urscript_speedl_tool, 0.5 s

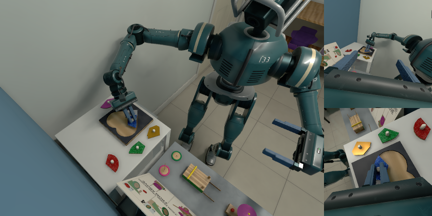R -118 687 459, 36 81 -46, -79 1 -61, 12. L 354 464 254, -83 7 55, 55 -4 83, 110. Base. Camera 1619, 3 79 61, 100 -3 0

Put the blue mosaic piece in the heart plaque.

speedl(in_tool([-0.007, 0.000, 0.010, 0.00, 0.00, 0.00]), a=5) # right
rq_move(255) # right
speedl(in_tool([0.000, 0.000, 0.000, 0.00, 0.00, 0.00]), a=5) # left
rq_move(0) # left
set_base([0.000, 0.000, 0.000])
